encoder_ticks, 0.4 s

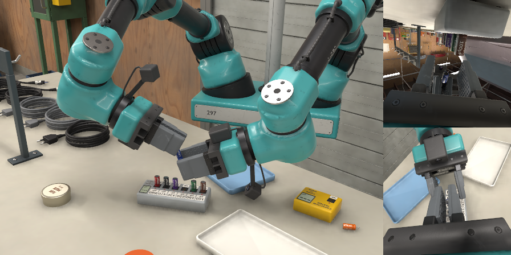R joints -6 62 49 43 79 -106, 770 -36 120, -14 87 -47, 98 17 3, 8. L joints -6 58 69 67 50 60, 766 -14 80, 25 -91 -34, 97 25 6, 40. Camera 1389 225 435, -86 -32 -39, -35 94 -1
1983,2754,2606,2540,2943,840,8,1980,2711,2833,2807,2618,2730,40

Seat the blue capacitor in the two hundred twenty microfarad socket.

1983,2754,2606,2540,2943,840,0,1970,2702,2820,2666,2610,2836,68
